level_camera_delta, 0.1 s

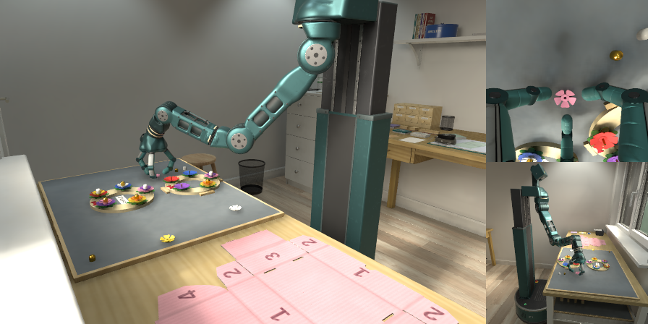R -315 395 1193, 1 100 0, 89 -1 -45, 51, tips 0 -35 139, 29 17 138, -29 17 138. Base. Camera 416, 0 28 96, 100 0 0

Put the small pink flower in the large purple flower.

R500505500500500500494t500501498i496497499m504498499
